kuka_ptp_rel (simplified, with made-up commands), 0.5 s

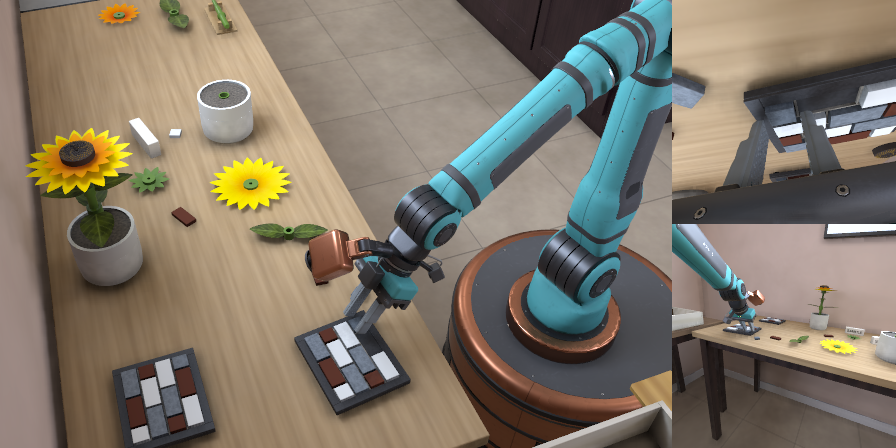R joints 3 -8 126 -7 29 11, 650 -49 35, 55 -9 -83, 17 99 0, 32. Camera 1146 567 1017, -43 -58 -69, -80 59 0

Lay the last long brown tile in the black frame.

PTP_REL {A1 6.99, A2 -2.26, A3 -0.88, A4 2.51, A5 3.12, A6 -3.75}
GRIP(64.0)
